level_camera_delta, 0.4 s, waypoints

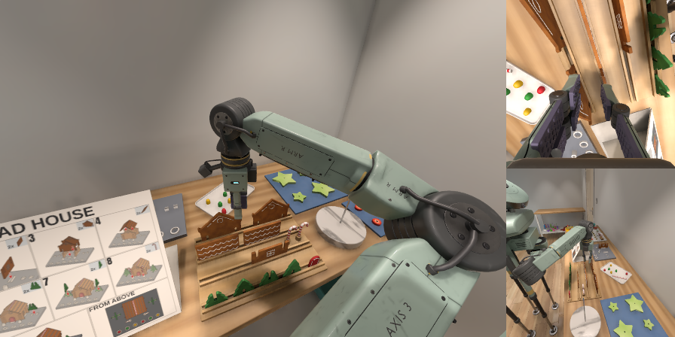R -39 352 337, -1 100 0, 1 0 -100, 26. Base. Head -24 33. Camera 1367, 0 55 83, 100 0 0

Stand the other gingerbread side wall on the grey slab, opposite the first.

R576530457499471500500 B500500500
